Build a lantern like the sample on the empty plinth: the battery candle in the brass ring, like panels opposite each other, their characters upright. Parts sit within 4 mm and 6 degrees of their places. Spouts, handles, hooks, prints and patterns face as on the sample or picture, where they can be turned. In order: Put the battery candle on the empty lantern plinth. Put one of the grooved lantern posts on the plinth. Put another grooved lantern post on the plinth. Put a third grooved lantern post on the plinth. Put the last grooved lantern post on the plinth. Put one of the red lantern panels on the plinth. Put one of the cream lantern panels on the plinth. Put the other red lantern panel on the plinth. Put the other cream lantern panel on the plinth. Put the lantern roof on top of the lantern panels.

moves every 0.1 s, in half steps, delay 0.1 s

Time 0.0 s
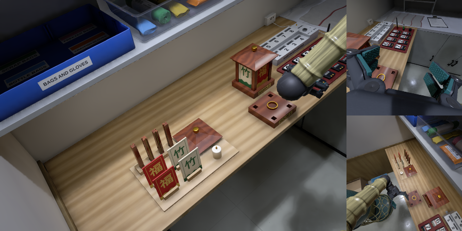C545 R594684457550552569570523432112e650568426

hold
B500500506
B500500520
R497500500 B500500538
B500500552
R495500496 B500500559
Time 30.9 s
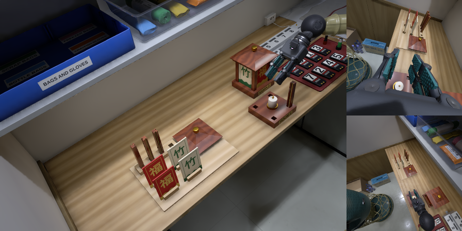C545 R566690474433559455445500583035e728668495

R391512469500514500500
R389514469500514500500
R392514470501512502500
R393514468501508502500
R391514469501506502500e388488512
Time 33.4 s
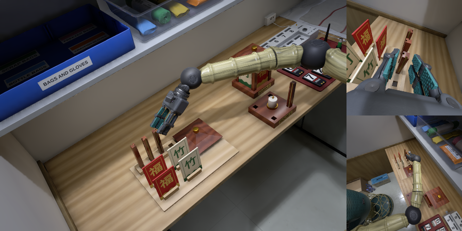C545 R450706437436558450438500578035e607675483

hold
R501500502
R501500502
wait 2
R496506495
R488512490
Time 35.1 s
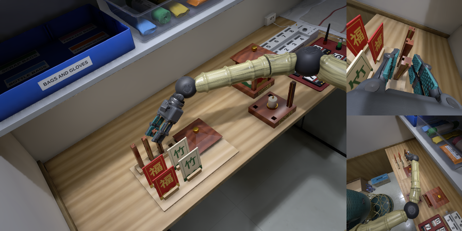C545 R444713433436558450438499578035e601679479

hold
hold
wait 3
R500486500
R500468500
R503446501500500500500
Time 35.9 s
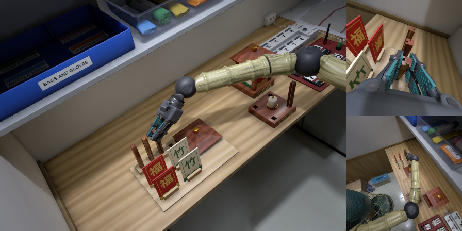C545 R444712433436558450438500578017e601679479

R505428502e504452503
R520414508
R539412516
R565432528
R583456542
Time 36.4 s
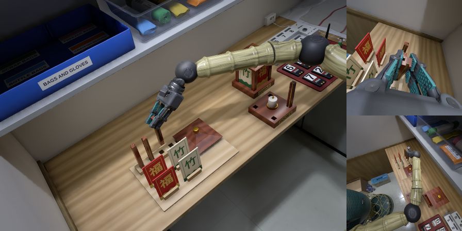C545 R448693435436558450438500579017e605667481

R594482547
R598498546
R598506546
R598508546
R601508547e600504536
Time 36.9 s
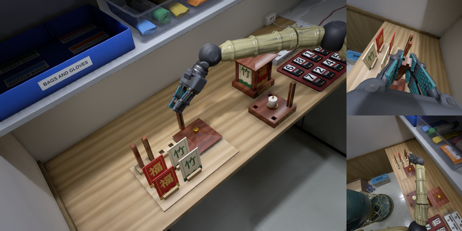C545 R473688447435558450439499579017e629665494

R601508547
R601508547
R598508546
R598508546
R598508546
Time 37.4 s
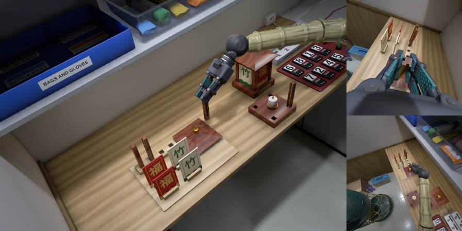C545 R499689459435558450438499579017e656667502

R600510545
R601510547
R599508547
R599508547
R598508546
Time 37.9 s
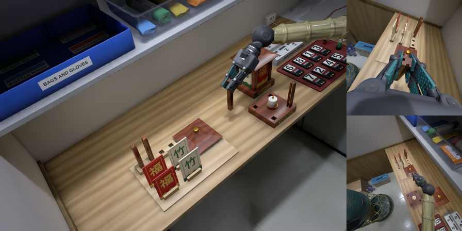C545 R526691472435558450438499579017e683671504

R598512546
R592518542
R581528538
R548538521
R517544507
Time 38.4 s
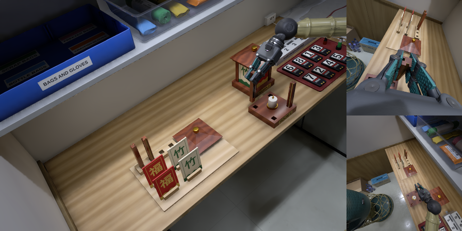C545 R551695484435558450438499579017e707675501

R500538500
R498526501
R500512500502502499500
hold
hold
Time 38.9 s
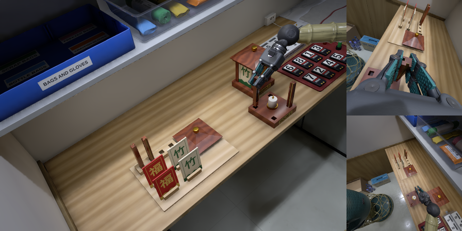C545 R553704485436558450438499579017e710678501

R499500498
hold
hold
hold
R498498496
hold
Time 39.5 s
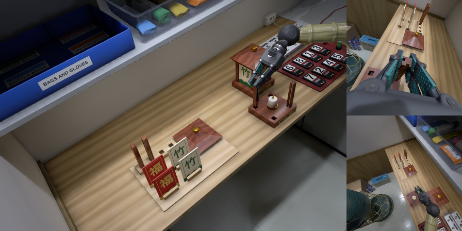C545 R553704485436559451439499579017e710678501

R499500498
hold
R500502500
R499506498
R499510498498498501500
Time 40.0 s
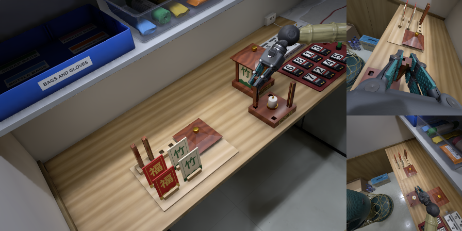C545 R553704485436559451439499579017e710678501

R499512498
R500512500
R502510499
R502510499
R499512498
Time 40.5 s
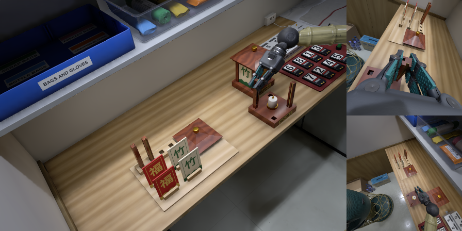C545 R553707485436558450438500578017e710679501

R499514498
R497516499
R497518499
R497520499
R497520499
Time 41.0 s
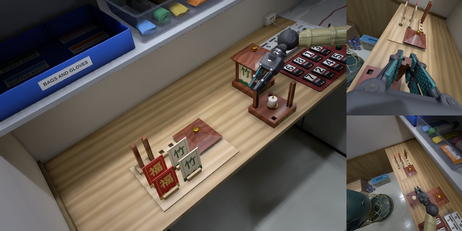C545 R553709485436558450438499578017e710680501

R499520498
R499520498
R497520499
R497518499
R497514499
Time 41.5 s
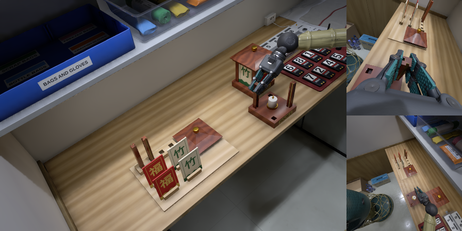C545 R553712485436558450438499578017e710681500

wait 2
R497506499
R497502499502500499515
R497500499
R499498498500500500500
hold
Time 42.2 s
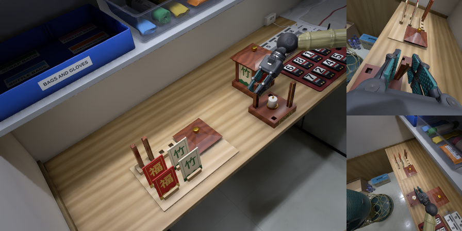C545 R553713485436558450438499578028e710681500

hold
hold
R497486499
R495468498500500500504
R479450488
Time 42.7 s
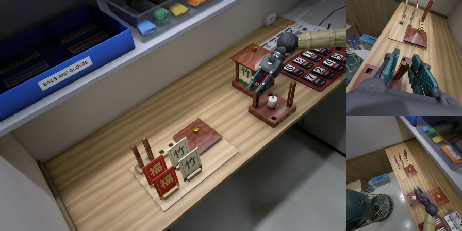C545 R553711485436558450438500578032e710681500

R455442477
R427460464
R407486456
R401500452
R402500454e404498509
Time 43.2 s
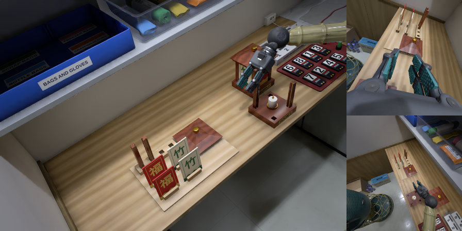C545 R539701478436558449438500578036e696676503

R401500453e400498504
R400502451500502500500e402496501
R398500452
R399502453
R401502453
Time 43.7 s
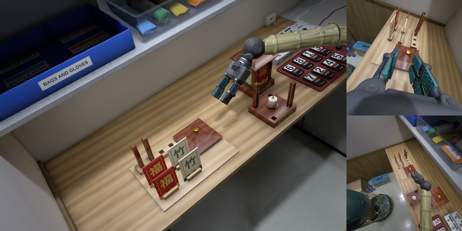C545 R515701467436558449438500578036e669674504

R401500453
R401500453
R401500453
R401500453
R399500453
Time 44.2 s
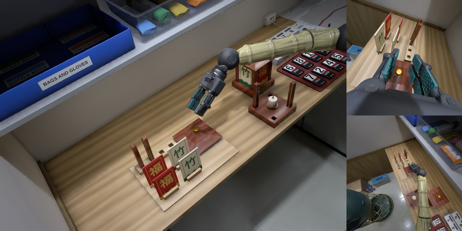C545 R486702453437558449438501578036e642673499

R401502453
R401502453
R399502453
R401502453
R406510453
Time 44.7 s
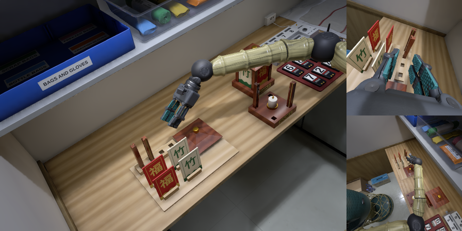C545 R459702440437558449438501578036e615673488

R419518457
R444520467
R467518478
R487510491
hold
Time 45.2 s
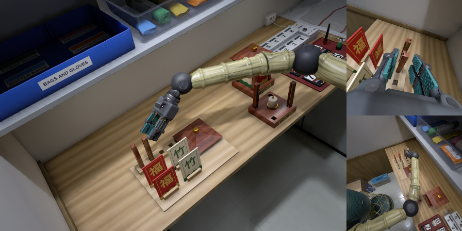C545 R441706430436558449438501578036e597675476

hold
hold
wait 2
R501500502
hold
hold
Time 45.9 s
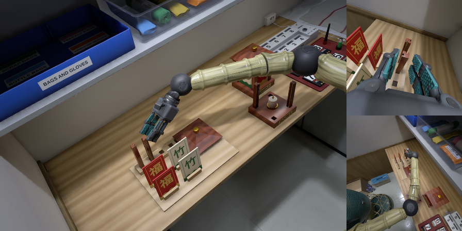C545 R440706430436558450438500579036e597676476

hold
R494506496e494494496
R487512491
R477522480
R470528475
R474524479
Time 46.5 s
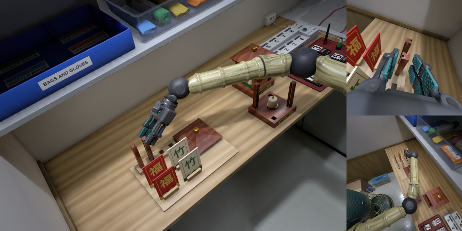C545 R437710427436558449438500578036e594676474

R482516486
hold
R499502498
R500500500500500500464
hold
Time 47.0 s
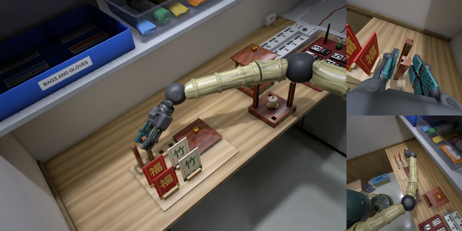C545 R434713425436558450438500579036e590679470

hold
hold
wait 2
R502484499
R502464499
R503440501
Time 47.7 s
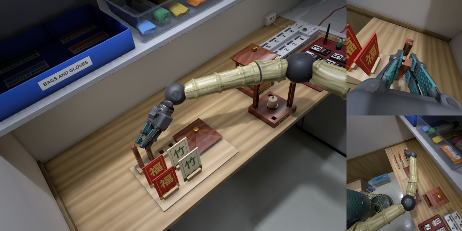C545 R434712425436558449438500579017e590678470

R511426504
R536426520
R567438536
R589452550
R597464553
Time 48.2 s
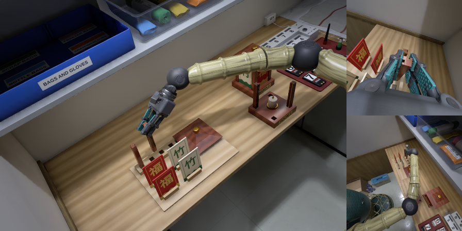C545 R441695429436558450439500579017e598668476

R597472553e595478558
R596474551e594480552
R597472553e594488547
R599470552e597494544
R599472552
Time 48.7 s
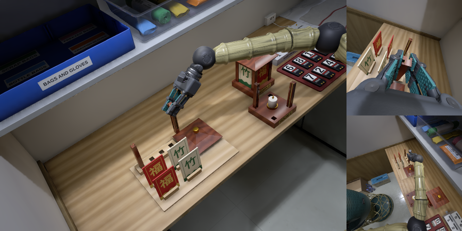C545 R467686443435558450439500579017e623663491

R597474553
R598472555
R597472553
R597472553
R597472553
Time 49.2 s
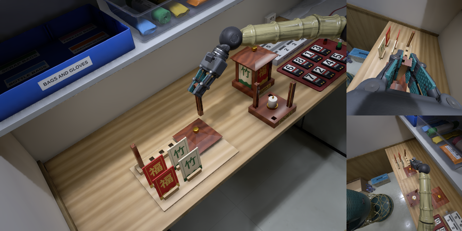C545 R493679458436558450439500579017e649662500

R599472552
R599472552
R597472553
R597472553
R597472553
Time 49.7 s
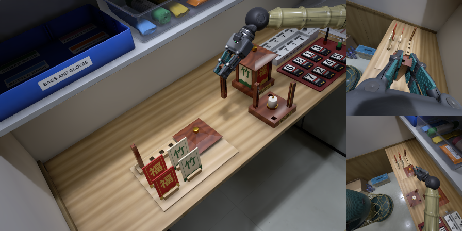C545 R517672470436558450439500579017e675662504

R597472553
R597478553
R598484555
R600496554
R599510552
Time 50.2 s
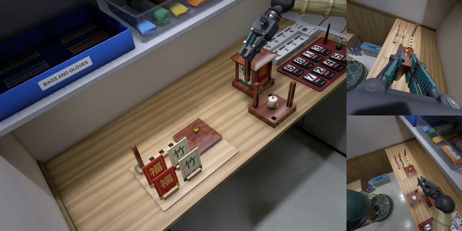C545 R546665486436558450438500579017e699663502

R591536549
R582558545
R564580536
R549596527
R530604516502500499500
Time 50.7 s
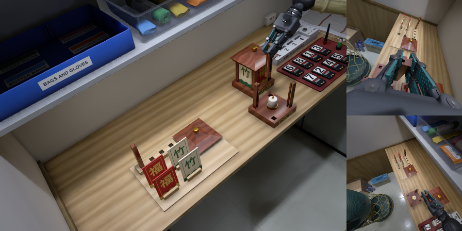C545 R568676499436558450438500579017e719670498

R518602509
R506584504
R502562499
R499540498
R499524498
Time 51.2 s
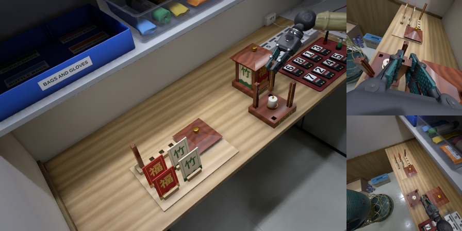C545 R573698501436558450438499579017e726677496

R499512498
hold
hold
hold
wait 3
R496498497
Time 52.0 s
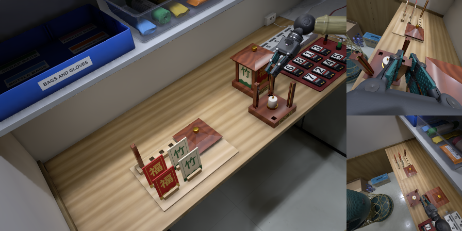C545 R573703501436558450438499579017e726678496

hold
hold
hold
R502500499
R502504499
R502508499
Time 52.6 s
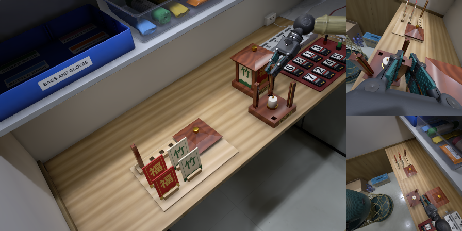C545 R573703501436558450438499579017e726678496

R501510497
R501512497
R500512500
R500510500
R499510498
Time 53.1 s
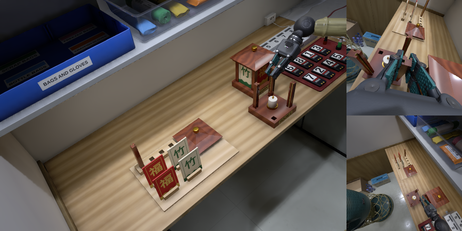C545 R573706501436558450438499579017e726679495

R499510498
R499512498500500500500
R499514498
R499516498
R497518499
